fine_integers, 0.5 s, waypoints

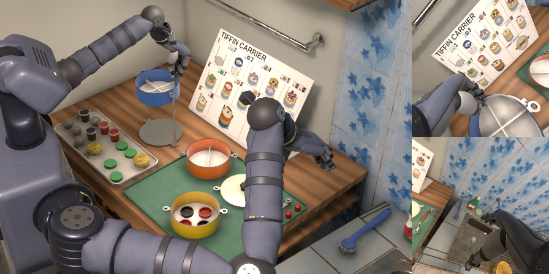R 569 -227 392, 0 0 -100, 100 0 0, 96, tips 15 -12 123, 21 106 124, 4 106 125, -13 107 122, -28 104 102. L 614 501 204, -23 -3 -97, -97 -3 23, 0, tips 16 -40 124, 21 -52 126, 3 -50 125, -12 -45 120, -28 -48 110. Base. Camera -93 -1064 1332, 36 69 -63, 88 -47 -1
56915,-22711,39233,-22211,-22216,11,9600,1496,-1204,12306,2111,10565,12424,396,10633,12532,-1254,10668,12163,-2814,10435,10223,61423,50146,20364,21262,-20481,-2187,0,1595,-4046,12381,2098,-5213,12566,311,-4989,12484,-1191,-4453,11978,-2797,-4850,10954,0,0,0

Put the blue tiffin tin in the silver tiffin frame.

56901,-22754,39232,-22211,-22216,4,9600,1492,-1200,12307,2112,10562,12425,393,10631,12533,-1256,10666,12164,-2816,10434,10224,61467,50132,11752,21346,-20383,-2176,52,1795,-7846,10181,1887,-2816,11282,474,-4037,11957,-1165,-4343,11919,-2791,-4846,10954,0,1,0
